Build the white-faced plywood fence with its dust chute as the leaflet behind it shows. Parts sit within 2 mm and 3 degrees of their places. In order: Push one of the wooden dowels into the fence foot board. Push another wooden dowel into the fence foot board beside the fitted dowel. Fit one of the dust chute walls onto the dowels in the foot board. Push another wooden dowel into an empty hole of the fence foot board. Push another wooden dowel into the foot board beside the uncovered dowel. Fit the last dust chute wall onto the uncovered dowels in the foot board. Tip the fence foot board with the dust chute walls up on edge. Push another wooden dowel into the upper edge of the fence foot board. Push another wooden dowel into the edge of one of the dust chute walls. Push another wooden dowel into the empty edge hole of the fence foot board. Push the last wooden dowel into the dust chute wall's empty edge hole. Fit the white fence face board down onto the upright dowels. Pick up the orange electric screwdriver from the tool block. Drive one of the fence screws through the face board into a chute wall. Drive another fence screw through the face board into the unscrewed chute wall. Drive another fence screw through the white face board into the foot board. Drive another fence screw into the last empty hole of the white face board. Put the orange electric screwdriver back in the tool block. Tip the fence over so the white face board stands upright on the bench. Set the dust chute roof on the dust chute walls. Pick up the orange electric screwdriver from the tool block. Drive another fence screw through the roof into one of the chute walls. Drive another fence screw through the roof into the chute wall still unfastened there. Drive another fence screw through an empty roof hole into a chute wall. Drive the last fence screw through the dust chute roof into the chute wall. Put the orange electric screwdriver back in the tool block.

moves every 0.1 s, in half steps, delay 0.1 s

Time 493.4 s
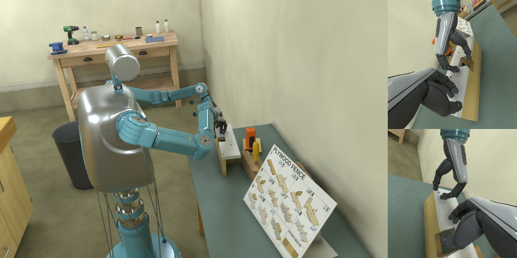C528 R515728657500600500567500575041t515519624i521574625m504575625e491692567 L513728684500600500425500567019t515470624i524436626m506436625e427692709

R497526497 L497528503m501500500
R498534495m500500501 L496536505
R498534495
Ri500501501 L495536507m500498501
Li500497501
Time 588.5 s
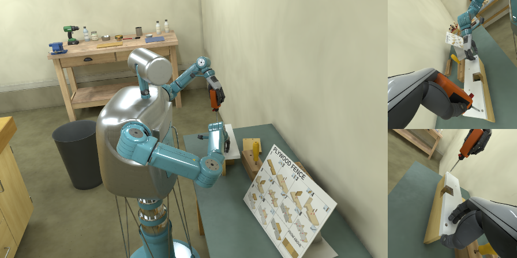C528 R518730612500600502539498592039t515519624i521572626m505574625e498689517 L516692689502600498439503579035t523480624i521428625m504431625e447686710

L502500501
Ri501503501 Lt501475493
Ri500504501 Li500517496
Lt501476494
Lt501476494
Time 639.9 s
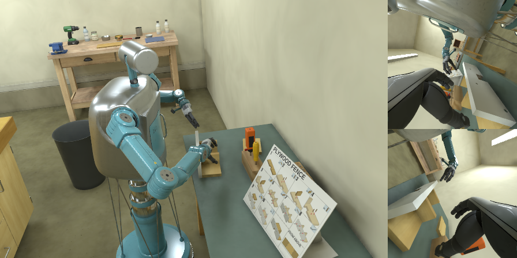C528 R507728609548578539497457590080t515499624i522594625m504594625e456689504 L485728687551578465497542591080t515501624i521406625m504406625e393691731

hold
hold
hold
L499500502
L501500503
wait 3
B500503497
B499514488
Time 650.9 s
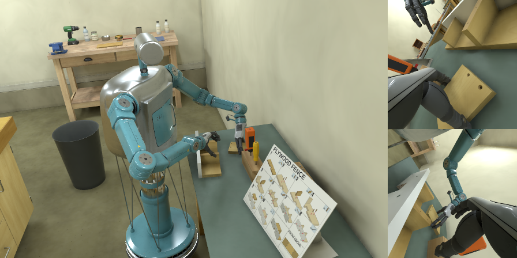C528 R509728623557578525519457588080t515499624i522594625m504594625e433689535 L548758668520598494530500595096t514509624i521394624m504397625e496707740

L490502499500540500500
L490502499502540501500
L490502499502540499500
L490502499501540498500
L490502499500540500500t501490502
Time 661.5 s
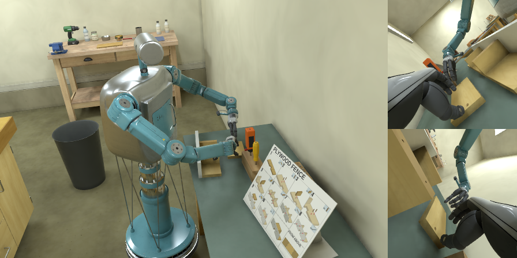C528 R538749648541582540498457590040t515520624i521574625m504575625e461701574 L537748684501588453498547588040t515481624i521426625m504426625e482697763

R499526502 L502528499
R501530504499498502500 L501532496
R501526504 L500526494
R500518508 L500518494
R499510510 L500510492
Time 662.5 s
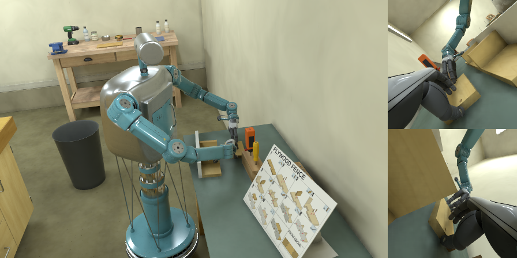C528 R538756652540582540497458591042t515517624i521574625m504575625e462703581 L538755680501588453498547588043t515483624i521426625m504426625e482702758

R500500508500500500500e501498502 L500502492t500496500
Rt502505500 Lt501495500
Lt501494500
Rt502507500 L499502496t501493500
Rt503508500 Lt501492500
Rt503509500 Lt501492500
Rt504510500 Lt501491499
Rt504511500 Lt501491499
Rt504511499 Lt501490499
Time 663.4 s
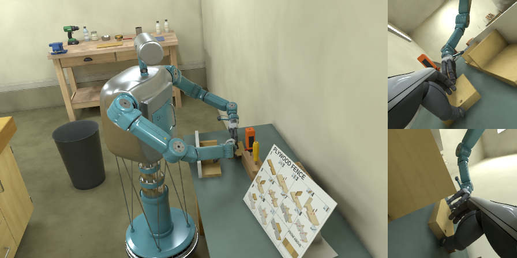C528 R538756652541583539498459591044t514515625i521574625m504575625e462702581 L538755679501589454498546589043t515484625i521426625m504426625e483702758

Rt504512499 Lt501490499
Rt504512499 Lt501489499
Rt504513499
Lt501488499
R497498510 L500500494t501488498
R497496510t505513498 L500496494t501487498
R497492510t505514498 L498492493498500501500
R497486510 L498488493t501487498
R497484510 L498484493t501486498
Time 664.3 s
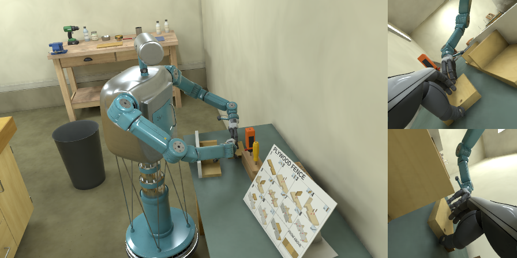C528 R538755652541583538498459591043t516517625i521574625m504575625e462702580 L538755680501589454498546589043t515483625i521426625m504426625e483702758

R497484510t502515497 L500484492e505490506
R497486512 L500488492
R499488512t501516497 L500490494t501485498
R497490512 L498492493
Lt501484497
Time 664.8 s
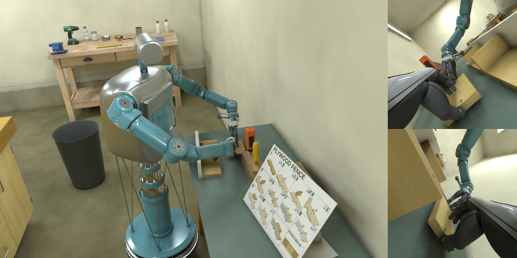C528 R538752652541583538498459591042t516518625i521574625m504575625e463701578 L538752680501589454498546589042t515483625i521426625m504426625e483700760

Rt502516497
hold
Lt501484497
Rt503516497 Lt501484497
Rt503517497 Lt501483497
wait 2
R497492512 L498492491
R497484512 L498486491t501483497
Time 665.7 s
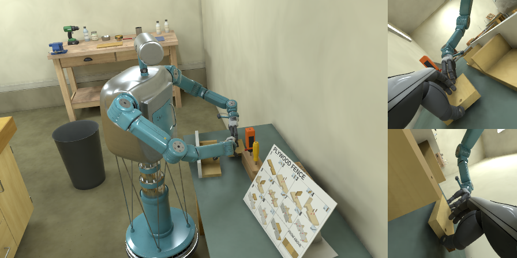C528 R538752652541583538498459591042t515518624i521574625m504575625e462701578 L538752680501589454498546589041t515482624i521426625m504426625e483699760

R497476512t504518497 L500476492
R496468513 L500468492
R497454512 L498454491t501482497
R497442512 L496444491t502482497
R489438509e509468469 L491440489
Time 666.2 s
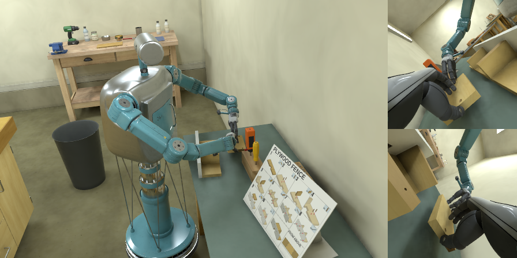C528 R538744651541583538498459591041t515518624i521574625m504575625e463698574 L538744680501589454498546589041t515481624i521426625m504426625e484696763

R479442507e505466462 L482444484
R465452500t503519496 L467452478
R452464494 L454464472
R441476489 L443478467t502482497
R431486486 L435488465
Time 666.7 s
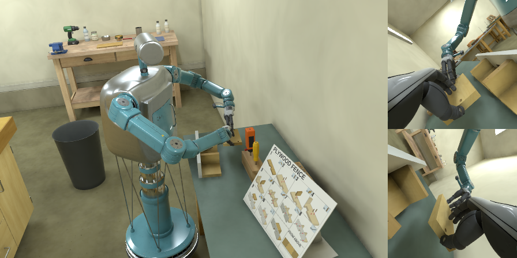C528 R531733648541583538498459591041t515518624i521574625m504575625e463690562 L530732676501589454497546589041t515481624i521426625m504426625e483687768

R426492483t504519496 L428494462e492478514
R422496482 L426496462
R424498482e463486450 L426498462t502481497
R428500483t504519496 L430500463
R437502488 L441502466
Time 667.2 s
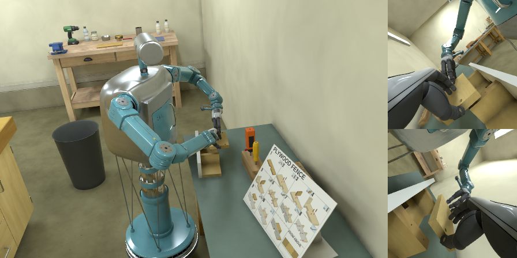C528 R512732641541583538498459591041t515519624i521574625m504575625e453686547 L512732669501589454498546589042t515482625i521426625m504426625e481681772

R448506493t504520496 L452504472t501480496
R463506498 L467504478
R476506503 L480504484t501479496
R485504508t505520496 L489502486
R489502509 L493500490
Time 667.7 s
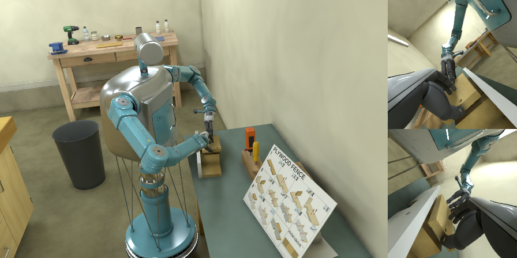C528 R503734637541583538498459591041t515519624i521574625m504575625e446685540 L503733665501589454498546589041t515482625i521426625m504426625e482681773

hold
L498498491t502479496
Rt504521496
Lt502478496
Lt502478495
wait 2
R494504513502500499500t504522496 L498502491
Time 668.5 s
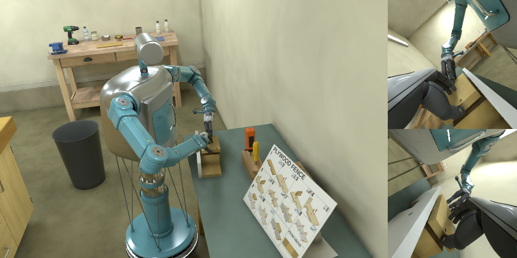C528 R502734636541583538498459591041t515518624i521574625m504575625e445685540 L502734664501589454498546589041t515481624i521426625m504426625e481681772

R490508514505500497500 L496506493499500498500
R490508514 L494508492
R492508512 L495506490
R492506512t504523495 L496506491
R492504512 L496504491
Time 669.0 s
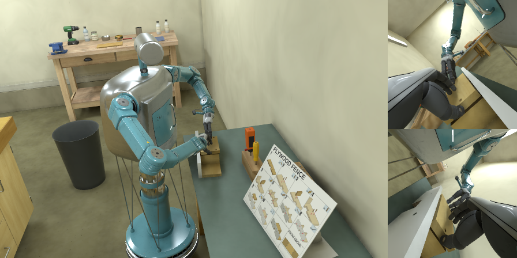C528 R501736636542582538498459591042t515518625i521574625m504575625e444687540 L501736665502589455498545589040t515481624i521426625m504426625e481682772

R492502514
L496498491
R494498513t504524495 L496498491
R494498513
L498498491
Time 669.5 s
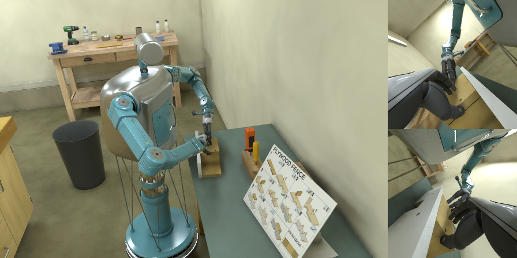C528 R501737636542582538498458591041t515518625i521574625m504575625e443688540 L501737665502589455498545589040t515481624i521426625m504426625e481682772

L498498491
R496498513
hold
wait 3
R496498513502500501500t505523495 L499498489496502501500
R494498513
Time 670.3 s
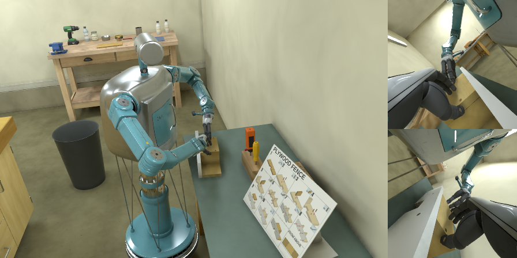C528 R501737636542582538498459591041t514519624i521574625m504575625e443688540 L500737665502589455498545589040t515481624i521426625m504426625e481682772

R495498511 L500496494t501479496
R494498507 L499496496
R496498505 L499498498
R496498505t505521495 L500498500
R497498503t505519495 L500496500
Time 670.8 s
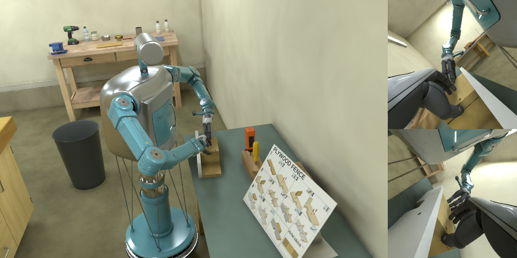C528 R500737635542582538498459591037t515523624i521574625m504575625e442687539 L500737665501589455499545589038t515478624i521426625m504426625e480682772

R496498501 L500496500t502483496
R496498501t505515496 L499498502t502485496
R496498501t504513497 L499498502t502488497
R496498499t504510498 L499498504t502491498
R497498497t503508498 L498498506t501494499
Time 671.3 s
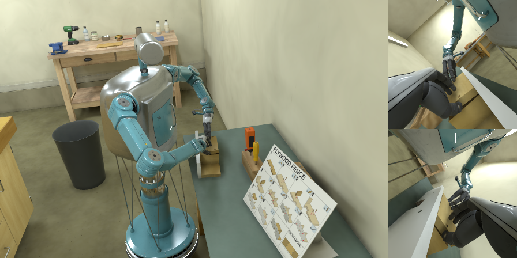C528 R500737634542582538498458591032t517528623i521574625m504575625e441688539 L501736667501589454499546589031t515472623i521426625m504426625e480681773

R497498497t503505499 L498500506t501496499
R499498498t501502499 L499500504t500499500
R501498498t500499500 L499500504t500501500
R501500498t499496501 Lt500504501
Rt498494501 L501500502t500507501
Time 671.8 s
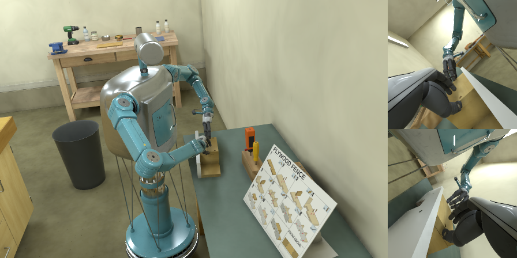C528 R500737633542582539498458591029t519531622i521574625m504575625e439689538 L500736668501589454499547589030t516470623i521426625m504426625e479680774

Rt497491502 Lt499509501
R501500498t497492501 Lt499507501
Rt498494501 Lt499505501
hold
Lt500501500
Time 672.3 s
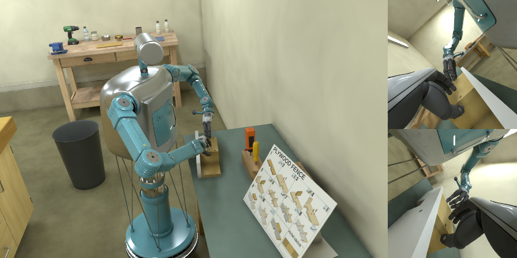C528 R500737633542582539498458591040t515520624i521574625m504575625e439689538 L500736668501589453499547589040t515481625i521426625m504426625e479680774

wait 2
L498504499490500499500
L496508501482500499500
L498510501479500500500
L499508498484498499500
L500506494492498500500
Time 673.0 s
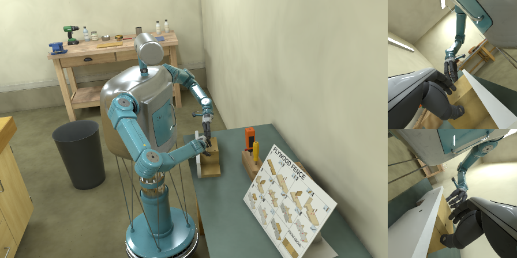C528 R500737633542582539498458591040t515520625i521574625m504575625e439689538 L500737668501583445499555583040t515480624i521426625m504426625e470687774

L500504492
L500502492
L502500494
L501500496
hold
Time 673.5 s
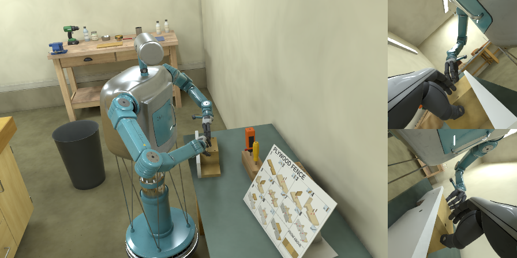C528 R500737633542582539498458591040t515520625i521574625m504575625e439689538 L500738666502581441498559581040t515481624i521426625m504426625e468691772

L500500500
L499500504
L500500508
L499500510
L500500508e499492504
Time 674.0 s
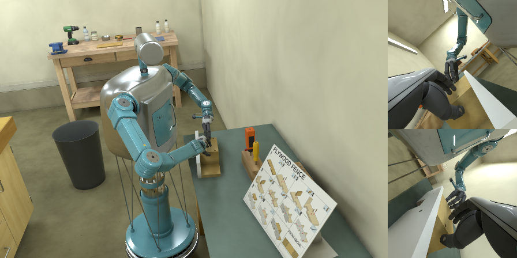C528 R500737633542582539498458591040t515520625i521574625m504575625e439689538 L500738667502581442499558581040t515481624i521426625m504426625e468691773

L500500506
hold
hold
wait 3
R501478498e507478492 L499474504
R500454494e509462484 L502448509t500503500i500497500m500498500
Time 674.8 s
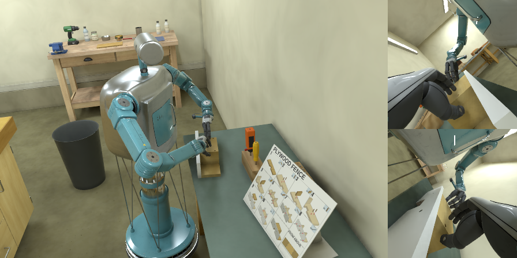C528 R500737633542582539498458591040t515520625i521574625m504575625e439689538 L500738668502581442499558581040t515481624i521426625m504426625e467690773

R500434492e508452479 L517440507504502501500t500508500i500491500m500492500
R499432496502502501500e507452483 L535448502508502500500t500512500i500488500m500488500
R501442498e506458487 L556468493513502499500e560466493
R500454500500500500500 L565490490517502499500e554500478
R500464500 L573500486521500498500e544530469
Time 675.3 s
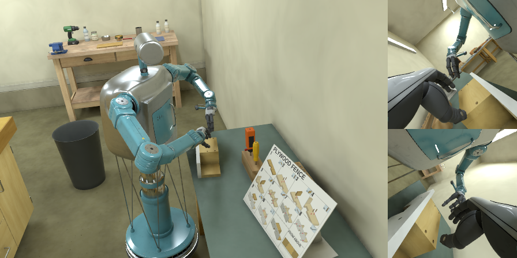C528 R500722632543582539499457590040t515520625i521574625m504575625e441678534 L507726669501584446500554584061t515491624i521415626m504415625e477678775

R500476500 L583500480529498502500e549550454
L595498473536494504500e566554436
L601492467544488506500e584544418
L600486462548484506500
L590482462545484503500
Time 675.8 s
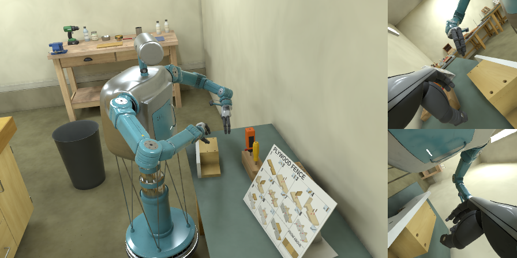C528 R500717632542582539499458591040t515520625i521574625m504575625e442674533 L529727664499596473496527596065t515493624i521414625m504413625e493689761

L575482465538488498500
L546486478523492498500
hold
L502498501
hold
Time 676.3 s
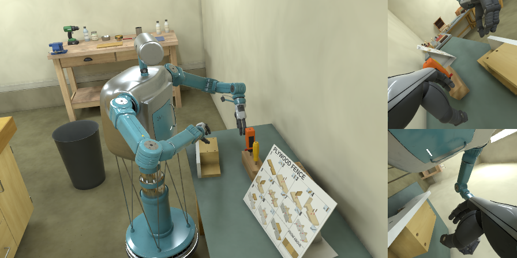C528 R500717631543582539499457590040t515520625i521574625m504575625e442674533 L545723658499600500487500599065t515493624i521414625m504413625e509690742

hold
B499501498
L500500500 B492506490
B482514478
L497498503501500498500 B472524466
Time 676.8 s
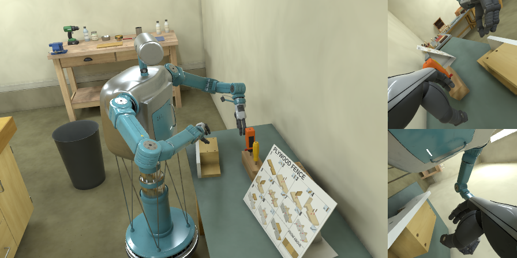C528 R499717631543582539500457590040t515520625i521574625m504575625e439674534 L544724658499600500488500599065t515493624i521414625m504413625e509690743

B464531456
B459536448
B456539443
B455540442
B457539445
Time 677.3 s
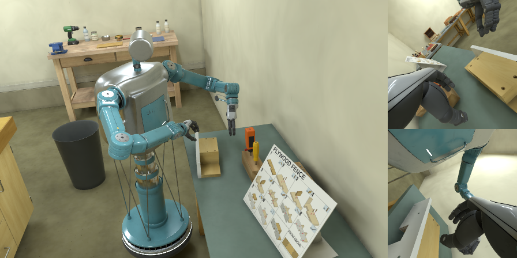C528 R482717642549582530516457589040t515520625i521574625m504575625e406674556 L531723659500600500506500600065t515493624i521414625m504413625e511690749

B461535450
B467528458
B476521468
B485513481
B494505492
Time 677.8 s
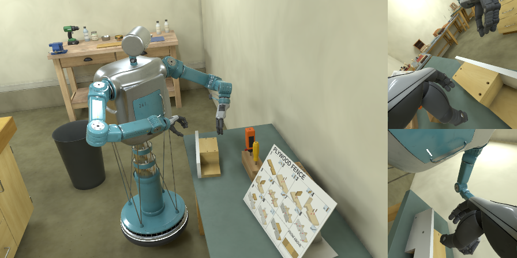C528 R467717655554582521531458585040t515520625i521574625m504575625e378674584 L519723664500600500523500597065t515493624i521414625m504413625e515690755

B493502492
B482505481
B468510467
B456514456
B448517448
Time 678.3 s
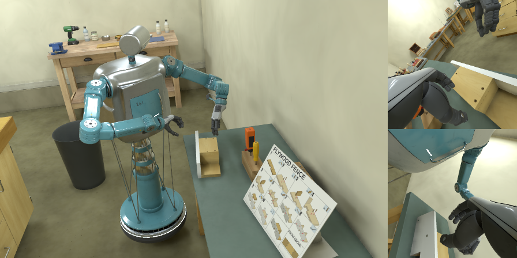C528 R460717658555582518537457582040t515520625i521574625m504575625e365674594 L511724663500600500530500595065t515493624i521414625m504413625e514690755

B444519443
B443520441
B445519442
B449518447
B456515454
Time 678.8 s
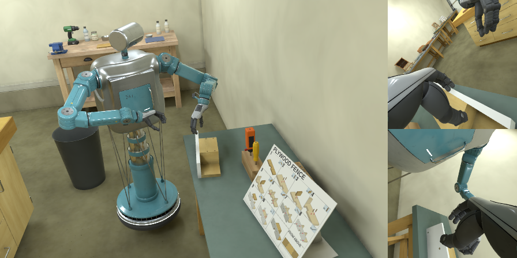C528 R433717676558582505554457573040t515520625i521574625m504575625e327674633 L485723670500600500550500587065t515493624i521414625m504413625e508690758

B466511464
B478507477
B490504490
B499506493
B502515485
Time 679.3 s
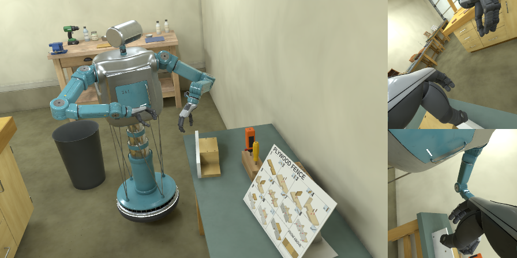C528 R421717688558582498562457566040t515520625i521574625m504575625e311674658 L472723676500600500560500580065t515493624i521414625m504413625e505690761

B503529472
B503541460
B503550450
B504557444
B505560441
